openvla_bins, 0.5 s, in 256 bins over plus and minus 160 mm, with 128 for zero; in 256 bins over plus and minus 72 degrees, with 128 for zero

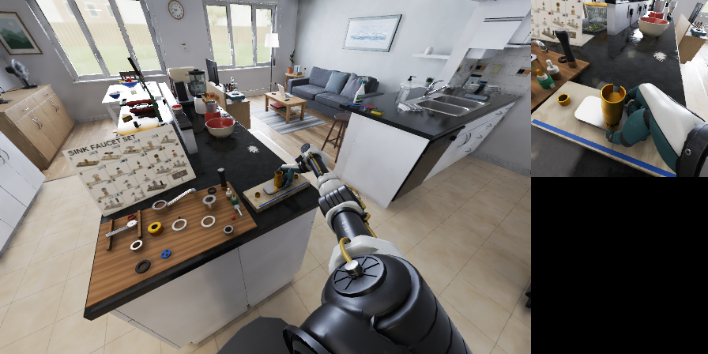R 73 32 883, -44 84 31, -57 -53 63, 36, tips 16 12 124, 15 81 125, 6 45 62, -10 43 56, -22 41 51. Base. Head -42 38. Camera 624, 0 -78 -63

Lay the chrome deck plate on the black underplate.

128 110 113 128 128 128 128 128 112 129 127 143 129 128 127 132 128 126 131 128 128 130 128 128 128 128 128
